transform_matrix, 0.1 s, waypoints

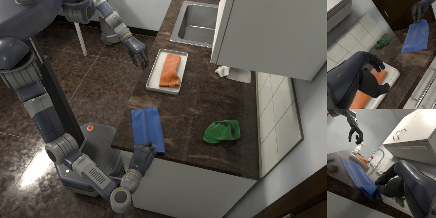R 523 -233 946, 15 75 -64, 7 64 77, 0, tips 14 39 126, 24 50 125, 7 52 127, -10 42 57, -22 41 52. L 376 158 1014, 30 -17 -94, -82 46 -35, 39, tips 15 -20 124, 24 -74 125, 6 -74 125, -10 -40 66, -22 -39 59. Base. Camera 658 -655 1761, -11 61 -79, 97 23 3
right matrix: -0.986 0.069 0.154 0.523 0.163 0.638 0.753 -0.233 -0.046 0.767 -0.640 0.946; gripper: 0.000; thumb: 0.014 0.039 0.126; index: 0.024 0.050 0.125; middle: 0.007 0.052 0.127; ring: -0.010 0.042 0.057; little: -0.022 0.041 0.052
left matrix: -0.488 -0.819 0.301 0.376 -0.873 0.457 -0.171 0.158 0.002 -0.346 -0.938 1.014; gripper: 0.039; thumb: 0.015 -0.020 0.124; index: 0.024 -0.074 0.125; middle: 0.006 -0.074 0.125; ring: -0.010 -0.040 0.066; little: -0.022 -0.039 0.059
base: 0.000 0.000 0.000

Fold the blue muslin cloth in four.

right matrix: -0.986 0.069 0.154 0.522 0.163 0.630 0.759 -0.233 -0.045 0.773 -0.632 0.946; thumb: 0.016 0.051 0.123; index: 0.023 0.046 0.124; middle: 0.006 0.046 0.124; ring: -0.010 0.043 0.057
left thumb: 0.015 -0.021 0.124; ring: -0.010 -0.041 0.066
